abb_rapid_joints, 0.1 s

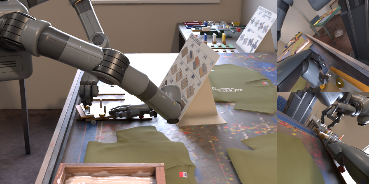R joints 60 46 -96 61 -29 73 54, 478 -103 -24, -17 26 -95, -54 78 31, 28, tips 58 103 74, 33 143 96, 6 153 101, -22 144 97. L joints 102 46 -123 113 -26 30 85, 335 -35 85, 0 0 -100, 55 83 0, 27, tips 17 -25 124, 26 -69 124, 6 -69 124, -13 -40 67. Torso joints 693. Base. Camera -84 -1615 657, 35 88 -32, 93 -37 0
T_ROB_R: MoveAbsJ [60.5,45.6,-95.9,60.8,-29.1,73.5,53.7], vmax, fine, tool0;
T_ROB_R: g_MoveTo 28.5;
T_ROB_R: Set_thumb [58.0,102.8,74.3];
T_ROB_R: Set_index [33.3,142.7,96.5];
T_ROB_R: Set_middle [5.6,152.8,101.3];
T_ROB_R: Set_ring [-21.9,144.3,97.2];
T_ROB_L: MoveAbsJ [102.5,45.9,-122.9,112.6,-26.2,29.9,85.2], vmax, fine, tool0;
T_ROB_L: g_MoveTo 27.4;
T_ROB_L: Set_thumb [17.0,-24.8,123.6];
T_ROB_L: Set_index [25.5,-68.8,124.5];
T_ROB_L: Set_middle [5.6,-68.6,124.4];
T_ROB_L: Set_ring [-13.1,-40.3,66.5];
Set_torso [692.8];
Set_base [0.0,0.0,0.0];

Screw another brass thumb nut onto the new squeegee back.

T_ROB_R: MoveAbsJ [60.9,45.5,-96.6,61.0,-30.2,71.9,54.8], vmax, fine, tool0;
T_ROB_R: g_MoveTo 13.6;
T_ROB_R: Set_index [33.3,141.7,97.6];
T_ROB_R: Set_middle [3.6,137.7,115.4];
T_ROB_R: Set_ring [-22.0,143.7,96.7];
T_ROB_L: MoveAbsJ [103.4,46.5,-122.6,113.0,-25.9,30.7,85.6], vmax, fine, tool0;
T_ROB_L: g_MoveTo 27.8;
T_ROB_L: Set_thumb [16.9,-24.8,123.9];
T_ROB_L: Set_index [25.0,-69.0,124.5];
T_ROB_L: Set_middle [5.6,-68.4,124.3];
T_ROB_L: Set_ring [-13.3,-40.8,66.3];
